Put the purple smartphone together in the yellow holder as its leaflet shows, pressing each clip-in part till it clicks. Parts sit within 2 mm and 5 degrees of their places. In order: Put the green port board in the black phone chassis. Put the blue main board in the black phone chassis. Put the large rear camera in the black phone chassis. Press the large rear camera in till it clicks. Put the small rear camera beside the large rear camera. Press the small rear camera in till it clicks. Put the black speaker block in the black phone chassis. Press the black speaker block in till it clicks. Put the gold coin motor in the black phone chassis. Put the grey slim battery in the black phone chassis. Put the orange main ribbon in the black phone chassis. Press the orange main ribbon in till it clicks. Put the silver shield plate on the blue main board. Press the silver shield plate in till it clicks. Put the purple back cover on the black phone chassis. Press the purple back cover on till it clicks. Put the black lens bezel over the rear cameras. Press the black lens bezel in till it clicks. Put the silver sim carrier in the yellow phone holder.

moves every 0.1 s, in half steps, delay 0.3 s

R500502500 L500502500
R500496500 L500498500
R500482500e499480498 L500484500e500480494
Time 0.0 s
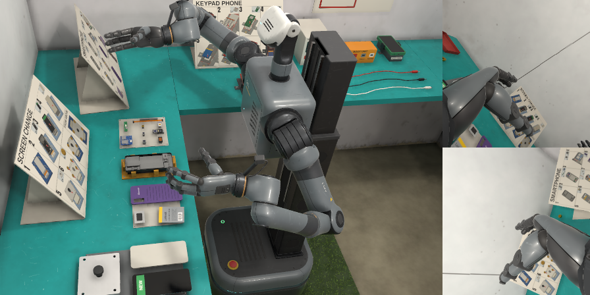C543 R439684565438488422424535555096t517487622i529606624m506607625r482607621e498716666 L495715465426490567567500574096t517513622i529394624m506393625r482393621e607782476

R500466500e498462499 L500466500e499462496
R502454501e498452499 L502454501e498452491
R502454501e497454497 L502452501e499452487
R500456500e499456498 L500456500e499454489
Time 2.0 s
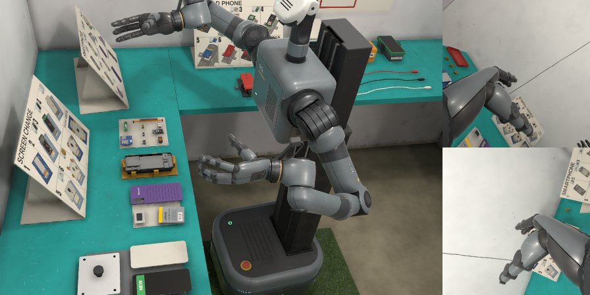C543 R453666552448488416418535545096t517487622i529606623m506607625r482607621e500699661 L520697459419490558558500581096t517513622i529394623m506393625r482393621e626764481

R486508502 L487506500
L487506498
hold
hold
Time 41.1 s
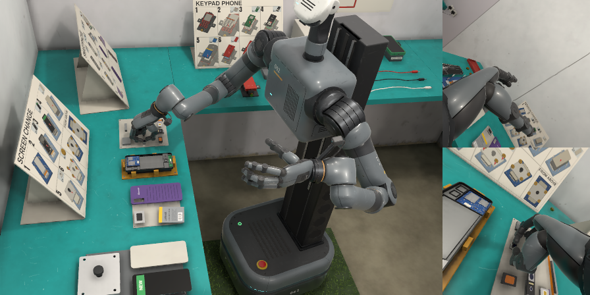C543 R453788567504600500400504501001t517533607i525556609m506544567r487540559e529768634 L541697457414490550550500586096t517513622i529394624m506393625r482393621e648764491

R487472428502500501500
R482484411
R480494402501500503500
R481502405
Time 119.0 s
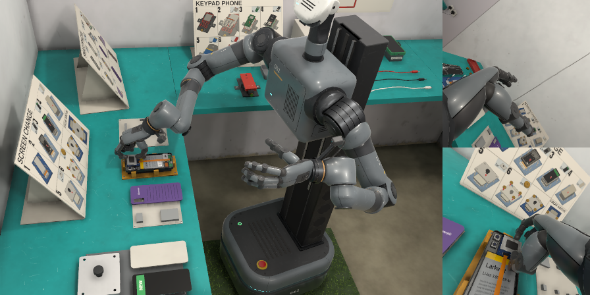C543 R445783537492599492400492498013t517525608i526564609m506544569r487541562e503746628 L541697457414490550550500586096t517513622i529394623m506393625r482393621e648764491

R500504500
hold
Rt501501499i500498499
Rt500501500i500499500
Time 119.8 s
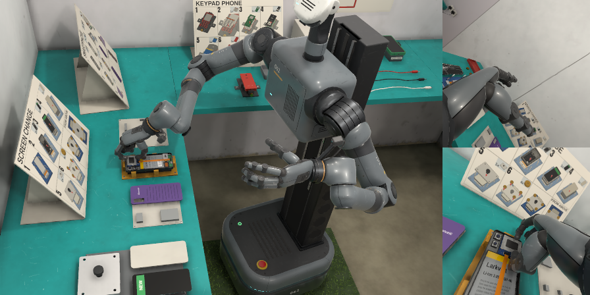C543 R445784537492599491400492498013t517525608i526565609m506544569r487541562e503747628 L541697457414490550550500586096t517513622i529394623m506393625r482393621e648764491

hold
Rt500498501
Rt500498501
hold
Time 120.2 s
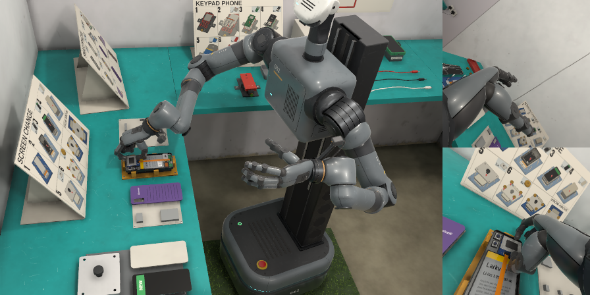C543 R445784537492599491400492498015t517523607i526566609m506544569r487541562e503747628 L541697457414490550550500586096t517513622i529394623m506393625r482393621e648764491

hold
hold
R501502498504502497500
R501502498504502496500
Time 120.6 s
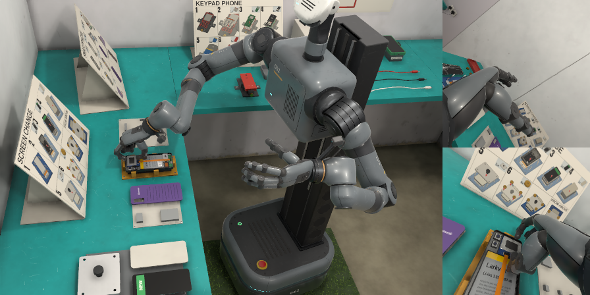C543 R445784537492599491400492498017t517522608i526568609m506544569r487541562e503747628 L541697457414490550550500586096t517513622i529394623m506393625r482393621e648764491

R502500496505500494500
R502498496507500495500t499499500
R500496496507502495500t499500500i500501500m500500501r500500501
R500498496508502493500t500502500m500500503r500499503
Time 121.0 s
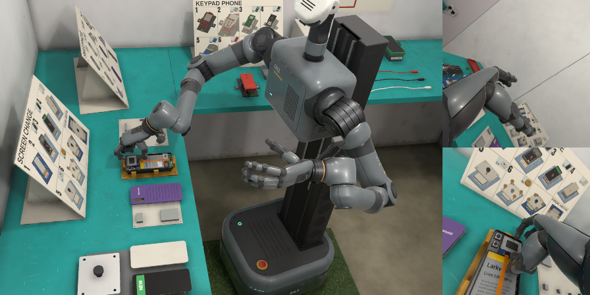C543 R445784537494600493400494499018t517521608i526568609m506544569r487541562e503747627 L541697457414490550550500586096t517513622i529394624m506393625r482393621e648764491

R500496496505500494500m500500505r500499504
R501500498504500496500
Rt500501499m500500503r500500502
Rm500500502
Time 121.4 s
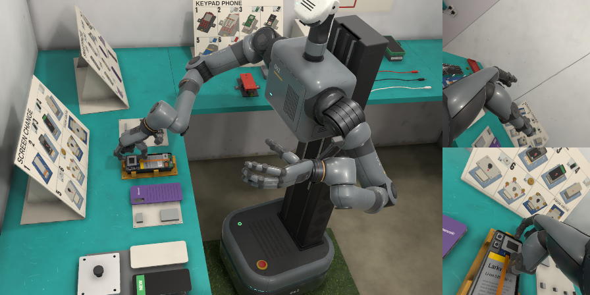C543 R446783536499600498400499500018t517521608i526568609m506544570r487541563e501745623 L541697457414490550550500586096t517513622i529394623m506393625r482393621e648764491

Rr500500501
hold
Rt500502500i500497500
Rt500505500i499495500
R500504500
R500508500i499495500
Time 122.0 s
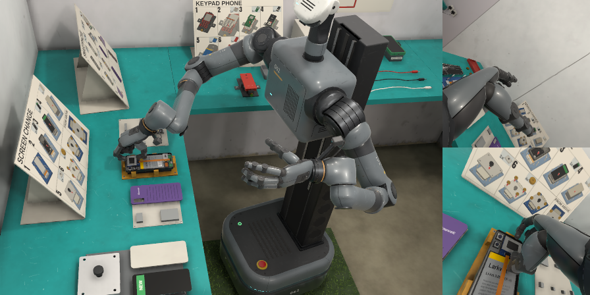C543 R446783536501600500400501500016t517523607i526569609m506543575r487540566e500745622 L541697457414490550550500586096t517513622i529394624m506393625r482393621e648764491

R500512500t500502500i499496500
R500510500500498500500t500502500
R500510500500496500500t500502500
R503518499t500503500
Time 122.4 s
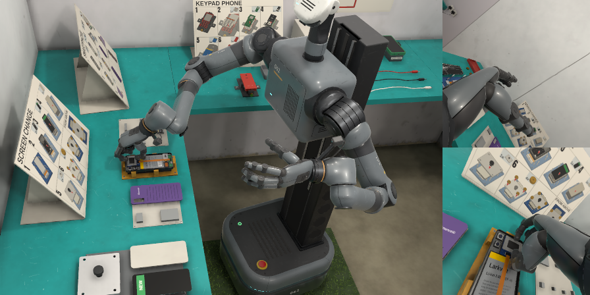C543 R446784536501600500400501500008t517528607i525563609m506543575r487540566e500745622 L541697457414490550550500586096t517513622i529394624m506393625r482393621e648764491

R503526499t500499500i500499500
R503532499t501500500i500497499m500500498r500500498
R504534502m500500497r500500497
R504534502t501501501
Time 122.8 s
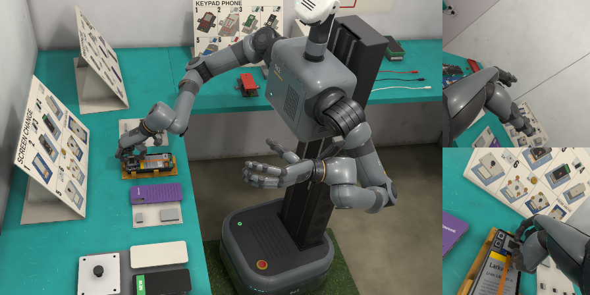C543 R446785536500600500400500498006t517530607i525561609m506543575r487540566e501745622 L541697458414490550550500586096t517513622i529394623m506393625r482393621e648764491

Rm500500497r500500497
hold
hold
Rm500500498r500501499
hold
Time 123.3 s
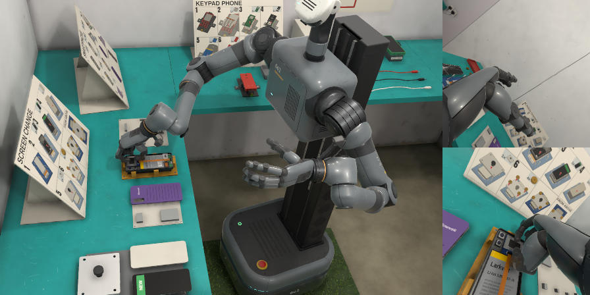C543 R446785536500600499400500498004t517531605i525559607m506544571r487540563e501746623 L542697458414490550550500586096t517513622i529394624m506393625r482393621e648764491

hold
R502520501t500497504i500502504
R502506501t500488514i501515514m500500503r500500502e495492502
R503484499501498498500t499469519i502533519m500500505r500499505
R504468497502496501500t499466516i503537515m500500506
R508474493502486505500t501467507i503533506
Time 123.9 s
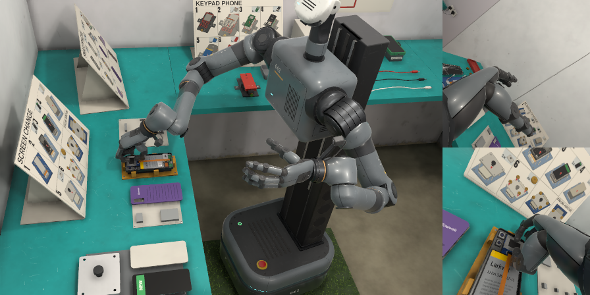C543 R446785536500600499400500498003t517531606i525559608m506544569r487541561e501746623 L541697458414490550550500586096t517513622i529394624m506393625r482393621e648764491

R511480483499476511500t501477498i501517499
R516486481495470513500t500491499i500505500
R519492480495468515500t499498500
R518496478495468515500i500498500
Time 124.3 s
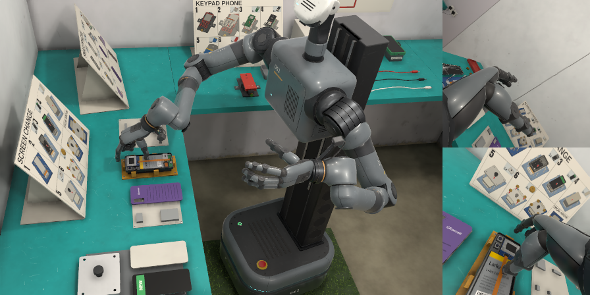C543 R447778534497600499401497490057t517497624i528598625m506543575r487540566e500743624 L541697457414490550550500586096t517513622i529394623m506393625r482393621e648764491

R516498477495468515500t500503501
R517500479496466516500e503490526
R517500479496466516500
R517498479495468515500
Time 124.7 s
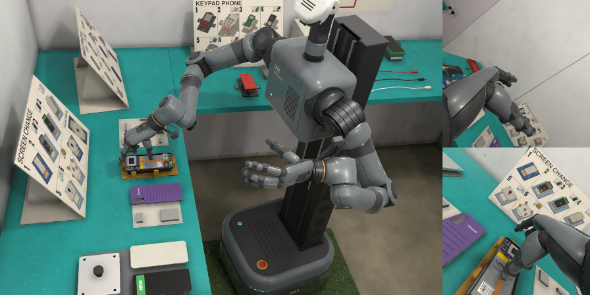C543 R450776530487599494407486467062t517492623i528599625m506544575r487540566e501743628 L541697457414490550550500586096t517513622i529394623m506393625r482393621e648764490

R517500479495468513500
R515500479496466512500
R516500477496466512500
R516502477498466508500
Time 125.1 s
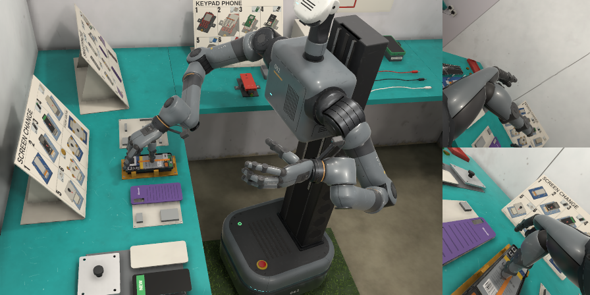C543 R454775525478597486420474446061t517493624i528599625m506544575r487540566e502742633 L541697457414490550550500586096t517513622i529394624m506393625r482393621e648764491

R516502477503466504500
R514502476506466501500
R514504476510464498500
R512504477512466495500e470446485
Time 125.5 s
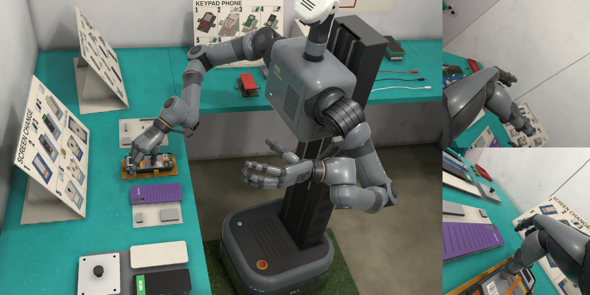C543 R457775519475595479439468428061t517493624i528599625m506544575r487540566e502741636 L541697457414490550550500586096t517513622i529394623m506393625r482393621e648764491

R512504477513468493500e468440479
R512506477513468493500
R513506475513468491500
R513504475513468491500
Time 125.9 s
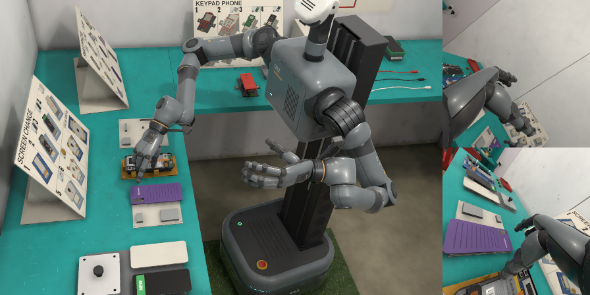C543 R461775514482597481459475412061t517493624i528599625m506544575r487540566e497732634 L541697457414490550550500586096t517513622i529394624m506393625r482393621e648764491

R513504475514468494500
R514504476514468494500
R514504476515468492500
R513506478513470491500
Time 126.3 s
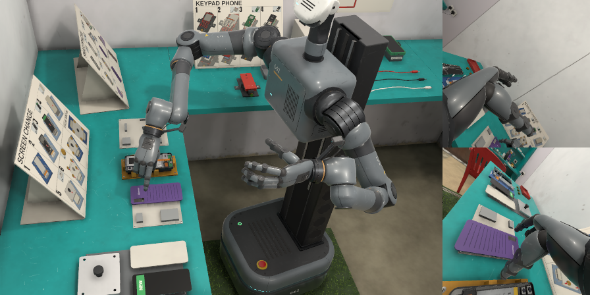C543 R464776509492599488481486403061t517493624i528599625m506544575r487540566e491721627 L541697457414490550550500587096t517513622i529394623m506393625r482393621e648764491

R513510479513474493500
R510522485509480496500
R507532490505486498500
R503532495503492499500
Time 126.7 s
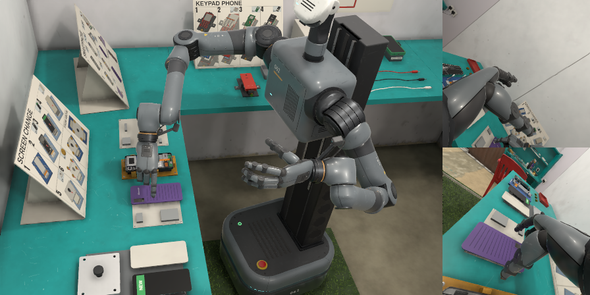C543 R467777504499600497504497400061t517493624i528599625m506544575r487540566e488715616 L541697457414490550550500587096t517513622i529394624m506393625r482393621e648764491

R501522498
R500512500
hold
hold
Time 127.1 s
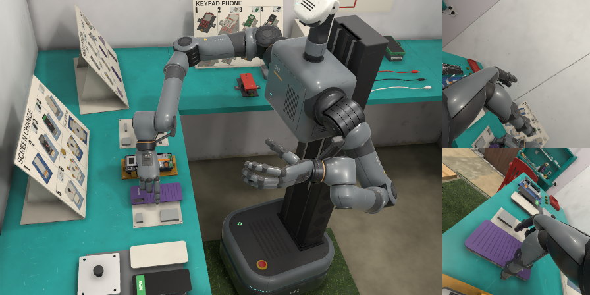C543 R468783502501600501513500401061t517493624i528599625m506544575r487540566e489717609 L541697457414490550550500586096t517513622i529394623m506393625r482393621e648764491

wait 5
Rt500498499i500502500m500501511
Rt500496499i500505499m500515534
Rt500494498i501506499m500538546
Rm500558538
Rt500497499m500546517
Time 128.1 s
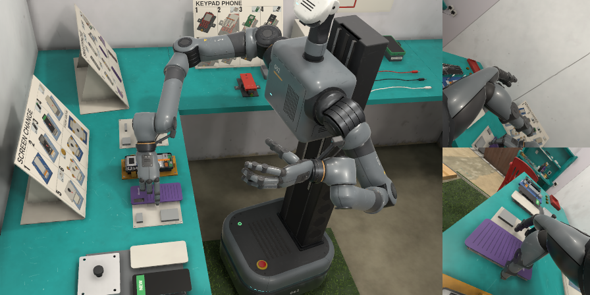C543 R468784502501600500513500401061t517493624i528600625m506543577r487540566e489718609 L541697457414490550550500586096t517513622i529394623m506393625r482393621e648764491

Rm500528502
Rm500513499
hold
hold
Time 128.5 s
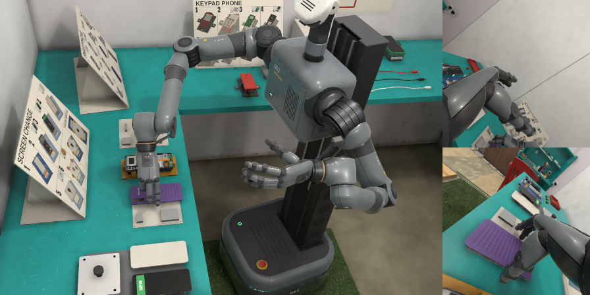C543 R468784502501600500513500401095t517488622i529604624m506594626r487540566e489718609 L541697457414490550550500586096t517513622i529394624m506393625r482393621e648764491

hold
hold
hold
hold
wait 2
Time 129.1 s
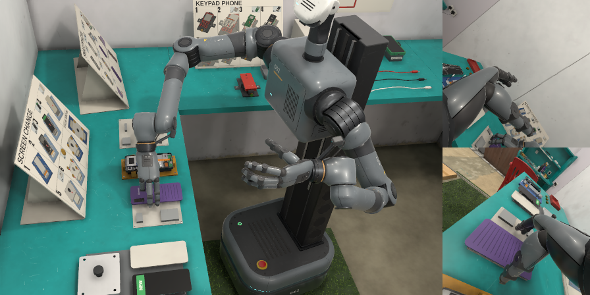C543 R468784502501600500513500401096t517487622i529604624m506607625r487540566e489718609 L541697457414490550550500586096t517513622i529394624m506393625r482393621e648764491

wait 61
R500512500
R499520502e499498497
R499522502501500498500
R500518500
R500512500
hold
hold
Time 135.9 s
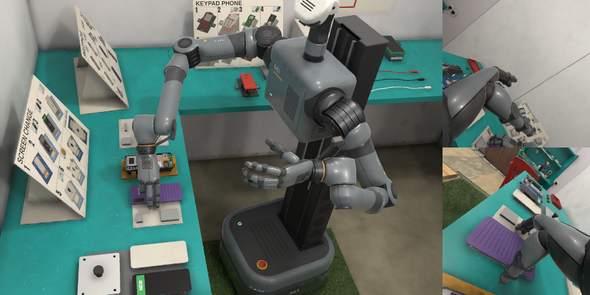C543 R468786502501600501513500401096t517487622i529604624m506607625r487540566e489718608 L541697457414490550550500586096t517513622i529394623m506393625r482393621e648764490

hold
R500504500
Rt500510502i500496501m500495500
Rt500511502
Ri500496500
Rt500505500i500499499m500494500
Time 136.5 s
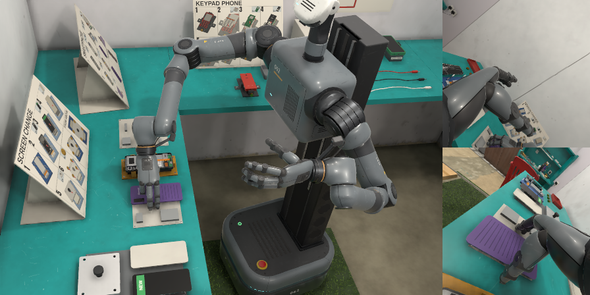C543 R468788502501600500513500401096t517487622i529604624m506607625r487540566e489719608 L541697457414490550550500586096t517513622i529394623m506393625r482393621e648764490

Rt500504500i500501499
Ri500501498m500494500
Rt500505500i500502498m500494500
Rt500505500m500494501
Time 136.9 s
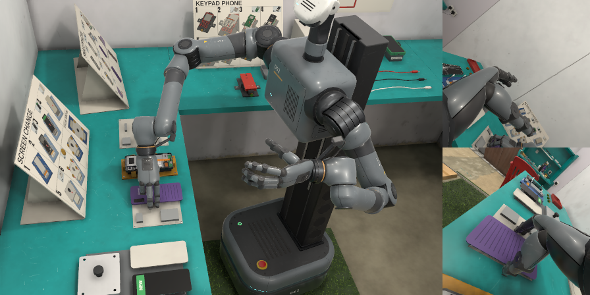C543 R468788502501600500513500401084t517499624i528596626m506602624r487540566e489719608 L541697457414490550550500586096t517513622i529394624m506393625r482393621e648764490

Ri500498499m500494501
Rt500499500i500495500m500494501
Rt500499500i500497500m500499500
Rt500505500i500499500m500498500
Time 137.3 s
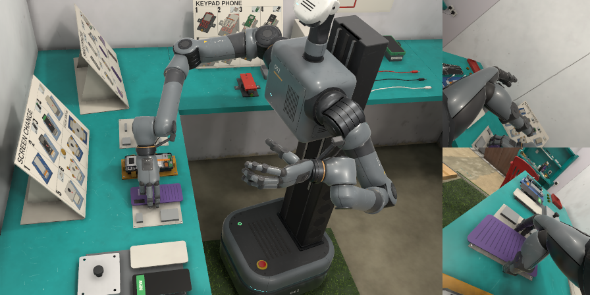C543 R468788502501600500513500401078t517503624i528598625m506598624r487540566e489719608 L541697457414490550550500586096t517513622i529394624m506393625r482393621e648764490

Rt501511500i500499500m500497500r500501498
Rt501514500i500497501m500495500r500500497
Rt500511500i500495501
Rt500511500i499492501m500492500r500500497
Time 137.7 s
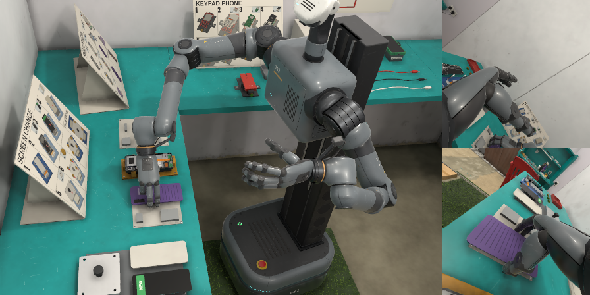C543 R468787502501600500513500401077t517503624i528596624m506597624r487540566e489719608 L541697457414490550550500586096t517513622i529394623m506393625r482393621e648764490

Rr500500497
Rt501511500
Rr500500497
R500502500
R500494500
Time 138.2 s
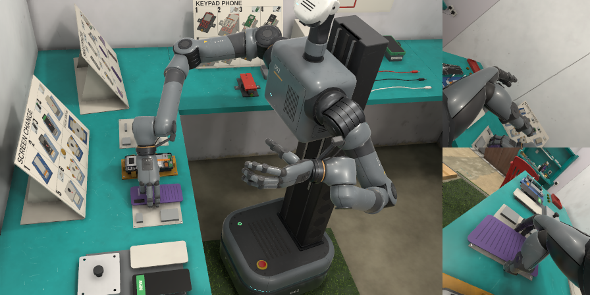C543 R468788502501600500513500401075t516505623i528596624m506597624r487540562e489719608 L541697457414490550550500586096t517513622i529394624m506393625r482393621e648764490

R499482502r500501498
R496466507
R493458523
R486462549499500497500i500494501r500501499
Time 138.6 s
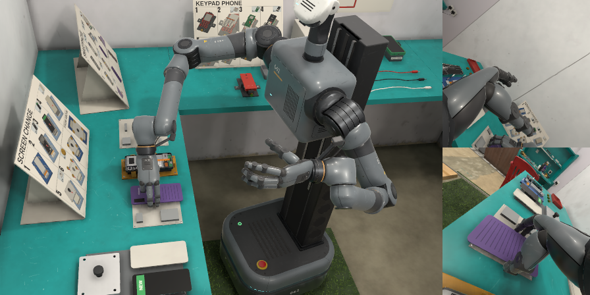C543 R468787502501600501513501401075t517504623i528595624m506597624r487540559e489719608 L541697457414490550550500586096t517513622i529394624m506393625r482393621e648764490

R479474572500500496500
R473488585500500496500e506484568
R472500587500500496500e507484562
R476508580503500495500
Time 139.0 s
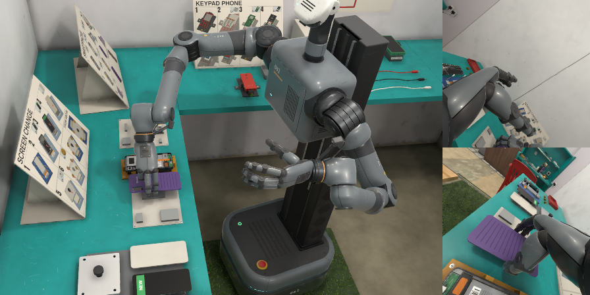C543 R466778510502600500513500401075t517504623i528596624m506597624r487542557e488715615 L541697457414490550550500586096t517513622i529394623m506393625r482393621e648764490

R482510567
R485512553502500496500
R487512538
R493514523
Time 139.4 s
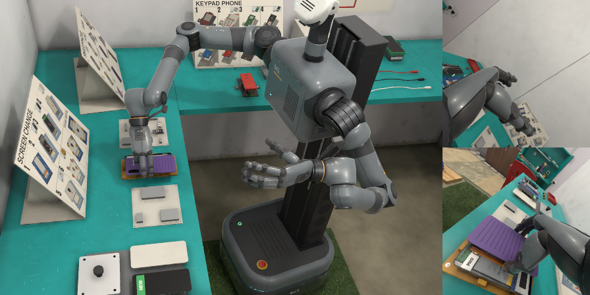C543 R461778528505600501513500401075t517504623i528596625m506597624r487542557e490713628 L541697457414490550550500586096t517513622i529394624m506393625r482393621e648764490

R495512509
hold
R500504500
hold
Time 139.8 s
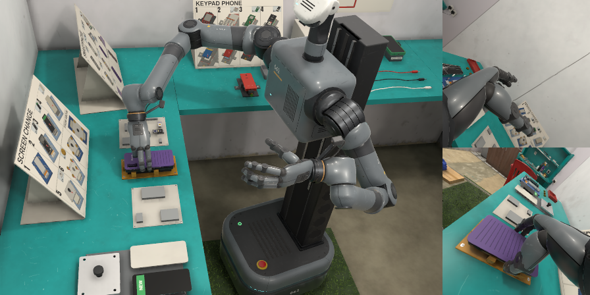C543 R459780535506600501513500401075t517504623i528596625m506597624r487542557e492713634 L541697457414490550550500586096t517513622i529394623m506393625r482393621e648764490

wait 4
R500504500
R503508499499502502500
R503510499
R500510500
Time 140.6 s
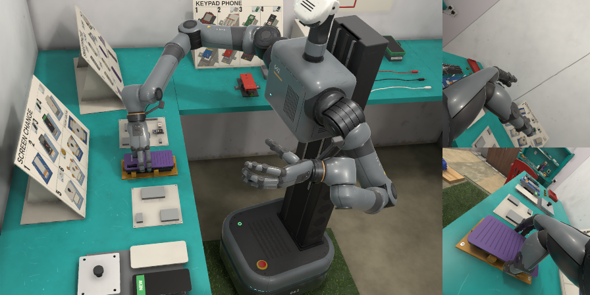C543 R458781535506600501513501401075t517504623i528596625m506597624r487542557e492714634 L541697457414490550550500586096t517513622i529394624m506393625r482393621e648764490

hold
hold
hold
Rt501506500i500497500m500497500
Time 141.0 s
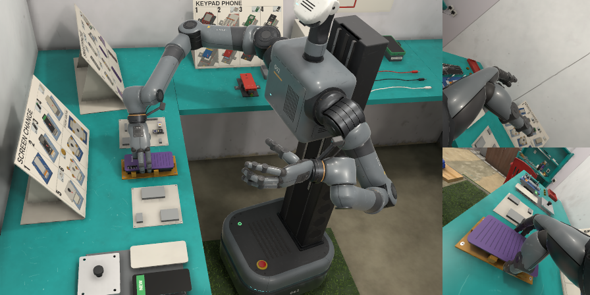C543 R459782535505600501512500401075t517504623i528596625m506597624r487542557e492714634 L541697457414490550550500586096t517513622i529394623m506393625r482393621e648764490

Rt500501500i500500501m500499500
Rt500499500i500501500m500501500
Rt500499500i500502500m500502500
Rt500498500i500502500m500502500
Rt500497500i500503500m500503500
Rt500496500i500503500m500503500
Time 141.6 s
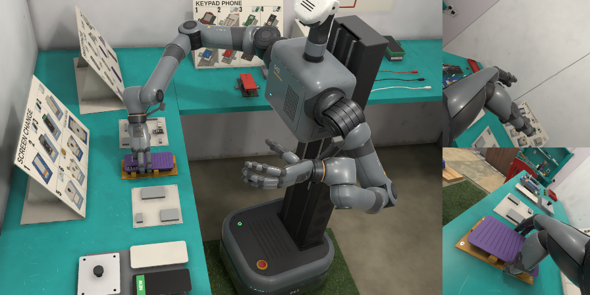C543 R459782535505600501512500401077t517503623i528597625m506597624r487542557e492714634 L541697457414490550550500586096t517513622i529394623m506393625r482393621e648764490

Rt500494500i500500499m500501500r500499503
R500504500i500497500m500498500r500499505
Rm500496500r500499505
Rr500499506
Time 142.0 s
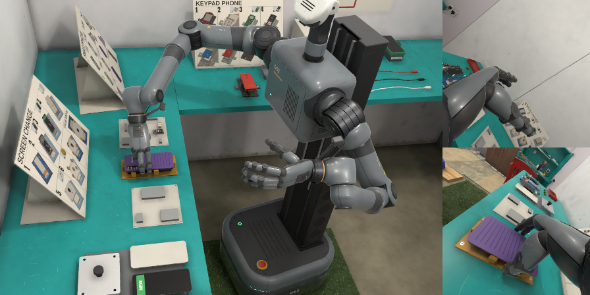C543 R459782535505600501512500401084t517500623i528600625m506601624r487542557e492714634 L541697457414490550550500586096t517513622i529394623m506393625r482393621e648764490

Rr500499505
hold
hold
R500492500m500499501
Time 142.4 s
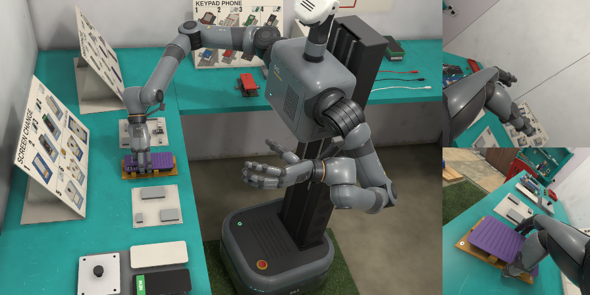C543 R459782535505600501512500401085t517496623i528597625m506598624r487540564e492715634 L541697457414490550550500586096t517513622i529394623m506393625r482393621e648764490

R501484503
R502482514499500502500
R503488529
R503496542500500504500
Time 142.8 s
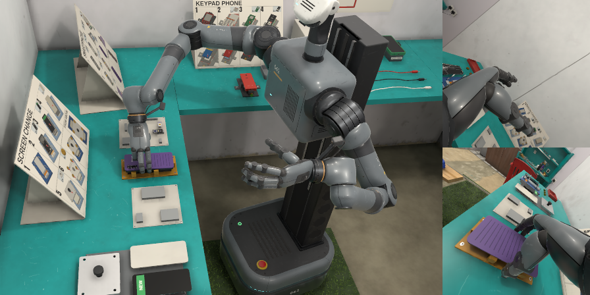C543 R459781535505600501512500401085t517496623i528597625m506598624r487540566e492714634 L541697457414490550550500586096t517513622i529394624m506393625r482393621e648764490

R503502547500500504500
R503506538500500504500
R503510526
R502516514e504494509
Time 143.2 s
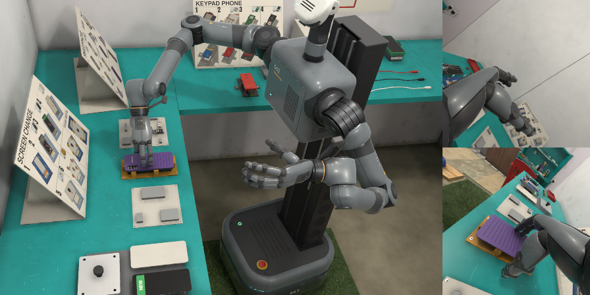C543 R459779542503600501512500401085t517496623i528597625m506597625r487540566e494712640 L541697457414490550550500586096t517513622i529394624m506393625r482393621e648764490

R499522506500500500500e500498500
R500530504m500499500
R500534504
R500538504
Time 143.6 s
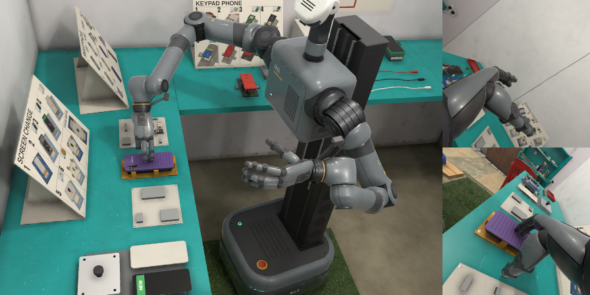C543 R459780546501600499512499401085t517496623i528597625m506598624r487540566e496711645 L541697457414490550550500586096t517513622i529394623m506393625r482393621e648764490

R498540504
Rm500498502
hold
Rm500498503
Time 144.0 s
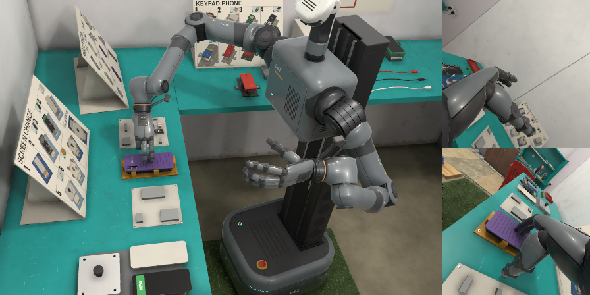C543 R459781546500600496512496401086t517496623i528597624m506598623r487540566e496712645 L542697458414490550550501586096t517513622i529394623m506393625r482393621e648764491

R500536504
Rm500498503
Rm500498503
hold
hold
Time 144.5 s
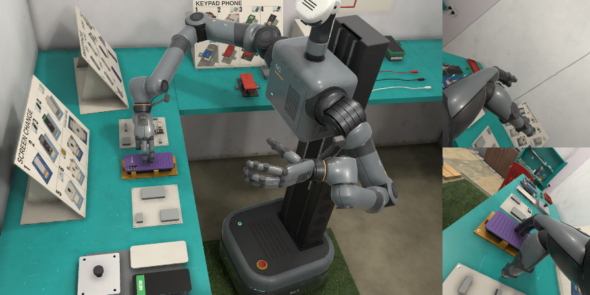C543 R459781546500600495512495401085t517496623i528597625m506598623r487540566e497712646 L542697458414490550550501586096t517513622i529394624m506393625r482393621e648764491

R500524504m500498504
R500510504
R501492503
R501476503
R500470500m500498500
R501476498m500501498
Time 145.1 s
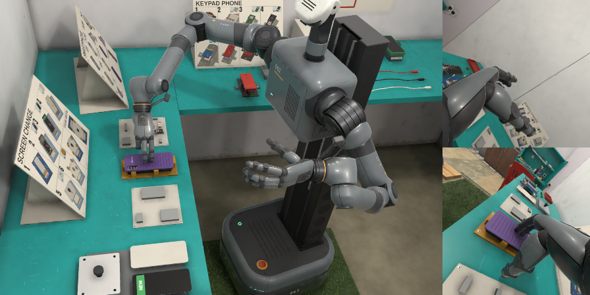C543 R459780546500600496512496401085t517496623i528597625m506598626r487540566e497712646 L541697458414490550550500586096t517513622i529394623m506393625r482393621e648764491

R500490500
Rm500502498
Rm500501499
Rt500501500
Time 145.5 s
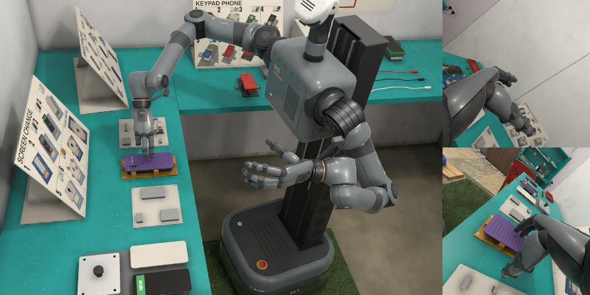C543 R460775546501600500512500401084t517496623i528597625m506596627r487540566e496709646 L541697457414490550550500586096t517513622i529394624m506393625r482393621e648764490

hold
Rt500499500i500501500m500494499
Rt500496500i500504500m500473492
Rt500493499i501507499m500453472
Rt501493499i501507499m500455456
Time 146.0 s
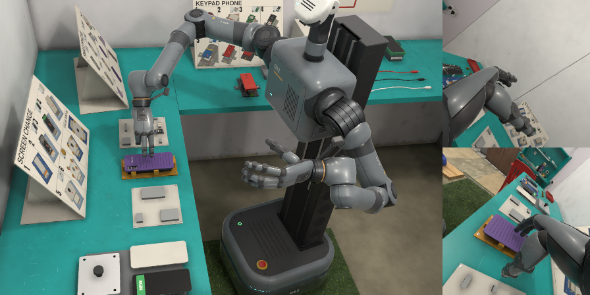C543 R459774547501600500512500401084t517496623i528597625m506597625r487540566e496709646 L541697457414490550550500586096t517513622i529394623m506393625r482393621e648764491

Rt500495499
Rt500497499
Rm500498493
Rm500499495
